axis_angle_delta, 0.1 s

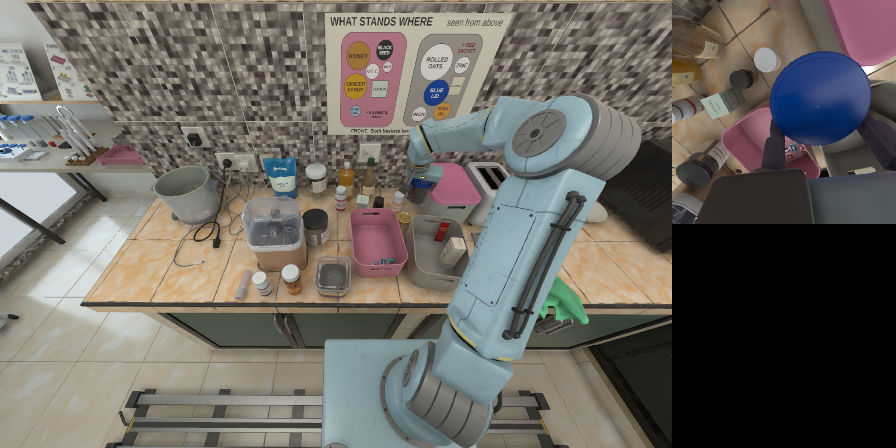R 621 -69 1078, 26 -9 -96, -32 -95 0, 63. Base. Head 0 49. Camera 18 185 1557, 66 0 -75, 0 -100 0

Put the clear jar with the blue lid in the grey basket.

position: -6.1 -1.6 0.5; rotation: 0.00 0.02 -1.00 12.5; gripper: 5.4
